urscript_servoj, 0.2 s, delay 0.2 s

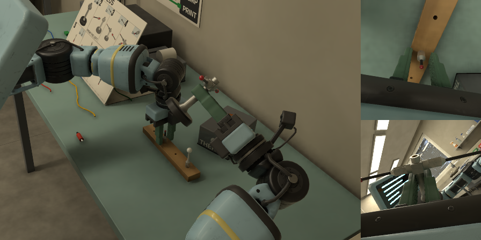R joints 123 21 -68 45 11 89 -31, 596 -97 395, -43 79 44, 51 62 -60, 12. L joints 127 28 -92 63 -87 92 -35, 654 229 37, 0 1 -100, 94 34 1, 30. Torso joints 329. Base. Camera 326 -667 779, 31 75 -58, 94 -33 8
servoj([2.1448, 0.3636, -1.1822, 0.7817, 0.1925, 1.5502, -0.5364]) # right
rq_move(227) # right
servoj([2.2143, 0.4801, -1.6115, 1.0953, -1.5186, 1.6042, -0.6122]) # left
rq_move(186) # left
set_torso([0.329])
set_base([0.000, 0.000, 0.0000])

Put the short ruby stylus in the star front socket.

servoj([2.1444, 0.3644, -1.1818, 0.7848, 0.1939, 1.5470, -0.5356]) # right
rq_move(255) # right
servoj([2.2145, 0.4870, -1.6112, 1.1021, -1.5190, 1.6043, -0.6123]) # left
rq_move(234) # left
